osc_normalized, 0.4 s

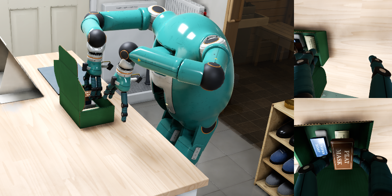R 488 39 110, 10 1 -99, -1 100 1, 45, tips 0 -32 145, 12 31 146, -12 30 146. L 460 220 134, 10 -16 -98, 1 99 -16, 126, tips 0 75 145, 12 -74 147, -12 -74 146. Base. Camera 1115 1517 900, -47 -77 -44, -87 49 7

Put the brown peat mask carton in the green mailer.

[0.000, 0.002, -0.084, -0.004, 0.002, 0.003, 0.52, 0.000, 0.000, 0.000, 0.000, 0.000, 0.000, 0.000, 0.000, 0.000, 0.000, 0.000, 0.000, 0.000, 0.000, 0.000, -1.00, 0.000, 0.000, 0.000, 0.000, 0.000, 0.000, 0.000, 0.000, 0.000, 0.000, 0.000, 0.000]
